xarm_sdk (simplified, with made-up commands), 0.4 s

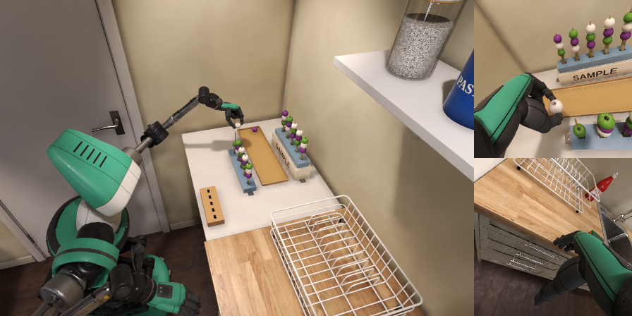R 400 -356 93, 0 0 -100, 100 0 0, 96, tips 15 -12 123, 21 106 124, 4 106 125, -13 107 122, -28 104 102. L 647 446 143, 27 -24 -93, -87 -47 -13, 12, tips 15 -29 124, 15 -67 125, 6 -44 66, -10 -42 59, -21 -41 54. Base. Camera 541 -723 988, 7 74 -67, 100 -9 0
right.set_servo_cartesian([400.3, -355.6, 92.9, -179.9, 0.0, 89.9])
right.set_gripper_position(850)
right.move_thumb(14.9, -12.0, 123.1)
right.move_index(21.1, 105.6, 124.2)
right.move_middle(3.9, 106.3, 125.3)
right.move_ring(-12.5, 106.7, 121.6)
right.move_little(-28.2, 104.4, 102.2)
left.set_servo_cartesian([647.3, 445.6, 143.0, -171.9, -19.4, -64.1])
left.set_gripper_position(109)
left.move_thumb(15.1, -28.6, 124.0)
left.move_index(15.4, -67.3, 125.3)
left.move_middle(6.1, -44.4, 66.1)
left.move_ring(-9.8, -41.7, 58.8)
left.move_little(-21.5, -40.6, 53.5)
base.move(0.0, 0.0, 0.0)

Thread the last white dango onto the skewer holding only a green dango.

right.set_servo_cartesian([400.6, -355.9, 92.7, -180.0, 0.0, 89.9])
left.set_servo_cartesian([631.4, 437.2, 156.5, -172.2, -19.9, -67.0])
left.set_gripper_position(0)
left.move_thumb(15.1, -32.4, 123.0)
left.move_index(15.4, -63.1, 124.3)
left.move_middle(6.1, -44.3, 66.1)
left.move_ring(-9.9, -41.9, 58.3)
left.move_little(-21.5, -40.8, 53.6)
base.move(-0.2, 0.0, 0.0)
